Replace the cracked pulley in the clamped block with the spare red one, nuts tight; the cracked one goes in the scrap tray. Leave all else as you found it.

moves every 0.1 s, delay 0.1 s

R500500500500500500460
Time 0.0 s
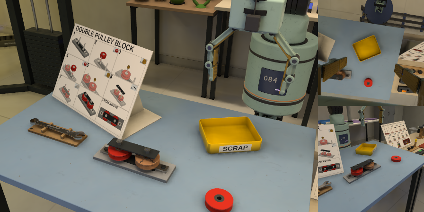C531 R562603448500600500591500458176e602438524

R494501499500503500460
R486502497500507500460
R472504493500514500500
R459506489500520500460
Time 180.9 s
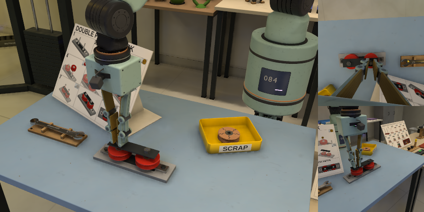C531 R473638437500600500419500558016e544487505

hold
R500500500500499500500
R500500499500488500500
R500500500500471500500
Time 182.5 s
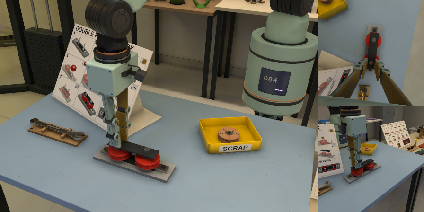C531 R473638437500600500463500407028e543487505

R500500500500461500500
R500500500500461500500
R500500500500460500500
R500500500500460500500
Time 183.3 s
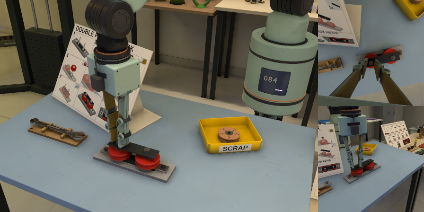C531 R473638437500600500578500437028e544487505

hold
hold
R500500500500501500472
hold
hold
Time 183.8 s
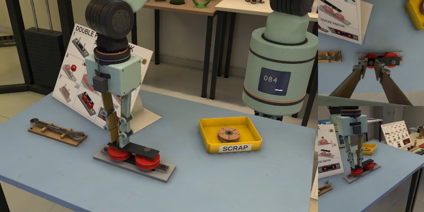C531 R473638437500600500582500443028e544487505

hold
hold
hold
R500500500500503500500
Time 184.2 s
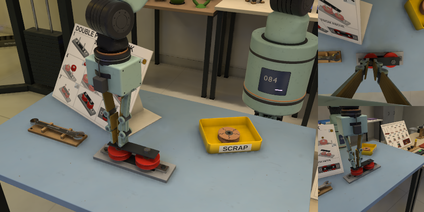C531 R473638437500600500582500442016e544487505

R500500500500517500500
R500500500500532500500
R500500500500539500500
R500500500500540500500
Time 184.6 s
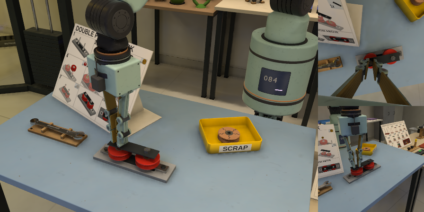C531 R473638437500600500559500419016e544487505

R500500500500540500500
R499500500500540500500
R499500501500540500500
R499500501500540500500
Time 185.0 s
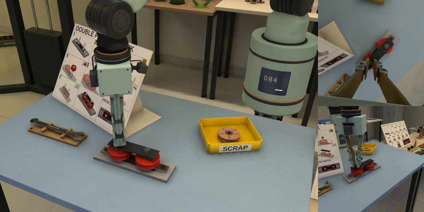C531 R474638437500600500502500400016e544487505

R500500501500540500500
R500500500500541500500
R500500501500541500500
R500500501500540500500
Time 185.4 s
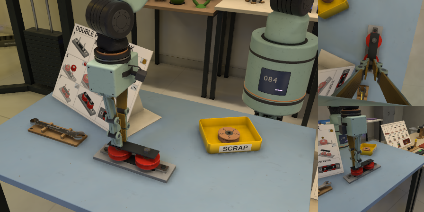C531 R473638437500600500444500417016e544487505

R500500501500540500500
R500500501500538500500
R500500501500533500500
R500500501500528500500
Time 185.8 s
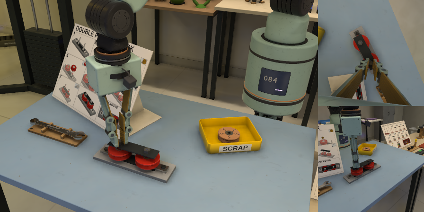C531 R473638437500600500410500456016e544487505

R500500501500526500500
R500500501500526500500
R500500501500527500500
R500500501500525500500
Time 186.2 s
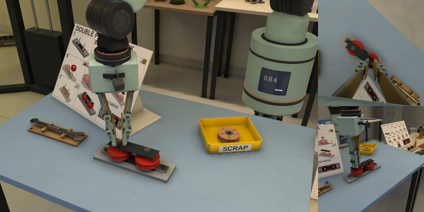C531 R473638437500600500400500497016e544487505

R500500501500516500500
hold
hold
R500500500501502500511
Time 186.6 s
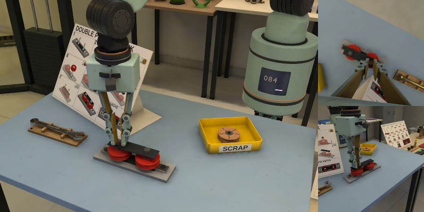C531 R473638437500600499401500514017e544487505

hold
hold
hold
hold
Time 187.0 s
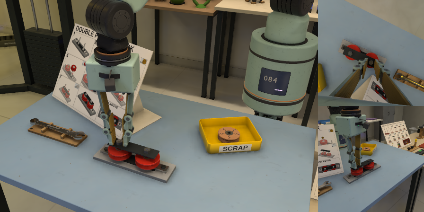C531 R473638437500600500401500515028e544487505

hold
R500491500
R500479500500500500540
R501463501500500500540
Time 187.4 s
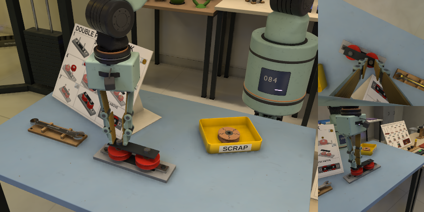C531 R473636437500600500401500515028e544486505

R503455503500500500540
R510453510500500499540
R517455516
R520460519
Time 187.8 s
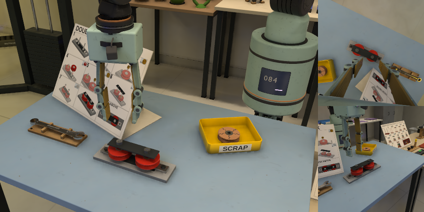C531 R477615441499600499401500515080e552472513

R520466518
R515477514
R509486509
R504495504
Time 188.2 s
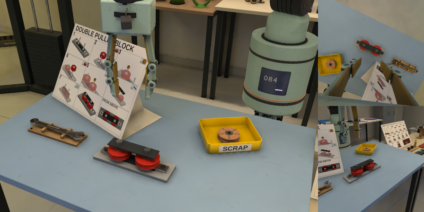C531 R484604447499600499401499515080e558462519

hold
hold
hold
hold
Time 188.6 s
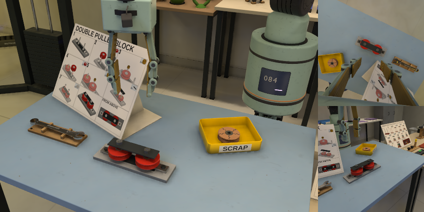C531 R484603448500600500401500515080e559462519

R500500500
hold
hold
hold
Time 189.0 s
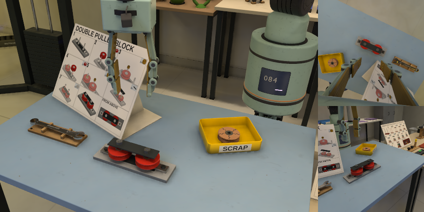C531 R484603448500600500401500515080e559462519

hold
hold
hold
hold
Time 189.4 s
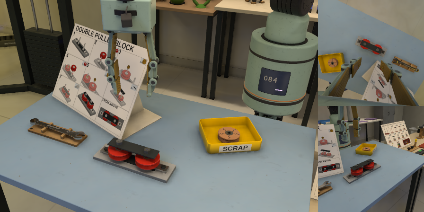C531 R484603448500600500401500515080e559462519

done
